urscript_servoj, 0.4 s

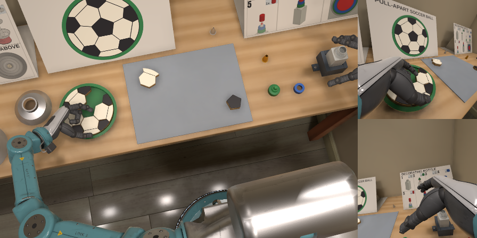R joints -3 41 29 137 65 -64 55, 437 -297 271, 36 72 -59, 92 -36 13, 96, tips 15 -12 123, 21 106 124, 4 106 125. L joints 43 63 -58 57 -30 59 140, 478 391 51, -15 -77 -62, -98 19 0, 42, tips 15 -7 125, 15 -86 125, 6 -43 67. Torso joints 312. Base. Camera 106 194 1352, 24 -5 -97, -22 -98 0
servoj([-0.0600, 0.7160, 0.5126, 2.3842, 1.1297, -1.1162, 0.9597]) # right
rq_move(0) # right
set_thumb([0.015, -0.012, 0.123]) # right
set_index([0.021, 0.106, 0.124]) # right
set_middle([0.004, 0.106, 0.125]) # right
servoj([0.7432, 1.0939, -1.0042, 0.9932, -0.5169, 1.0220, 2.4359]) # left
rq_move(142) # left
set_thumb([0.015, -0.007, 0.125]) # left
set_index([0.015, -0.086, 0.125]) # left
set_middle([0.006, -0.043, 0.067]) # left
set_torso([0.312])
set_base([0.000, 0.000, 0.0000])

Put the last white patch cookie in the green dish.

servoj([0.9459, 1.0250, -1.1383, 1.1483, -0.8197, 0.8985, 2.5723]) # left
rq_move(130) # left
set_thumb([0.015, -0.004, 0.124]) # left
set_index([0.015, -0.089, 0.125]) # left
set_middle([0.006, -0.043, 0.073]) # left
set_base([0.000, 0.000, -0.0001])
